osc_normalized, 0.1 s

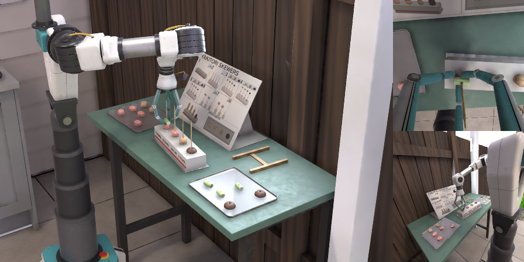R 410 -38 89, -1 -1 -100, -41 -91 1, 21, tips 0 -16 199, 11 6 199, -19 12 200. Base. Camera -357 -2137 1156, 35 82 -45, 92 -40 -1

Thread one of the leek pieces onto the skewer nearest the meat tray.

[0.000, 0.000, 0.000, 0.000, 0.000, 0.000, 0.68, 0.000, -0.018, -0.001, 0.017, 0.016, 0.001, 0.000, 0.000, 0.000, 0.000, 0.000, 0.000]
